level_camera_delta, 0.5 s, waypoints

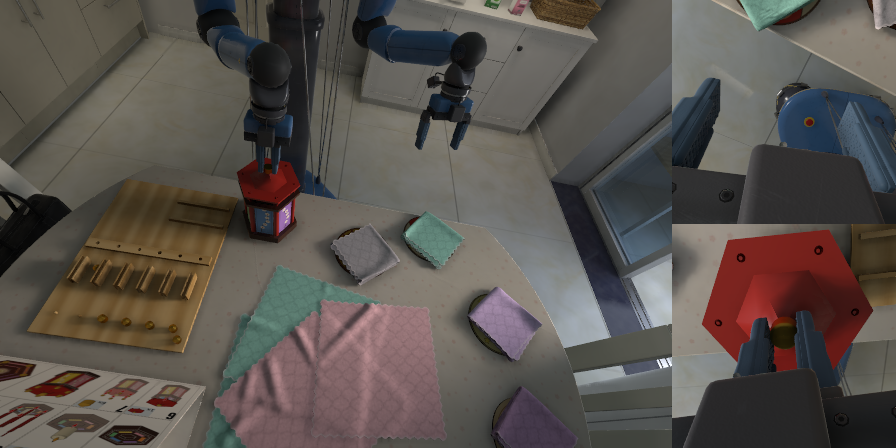R -74 545 535, -1 99 -17, -100 0 3, 20. L 356 525 667, 4 97 -26, -99 0 -16, 94. Base. Camera 768, 13 81 58, 99 -15 0

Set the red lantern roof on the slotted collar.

R500510500500500500480 L500500500 B500500500
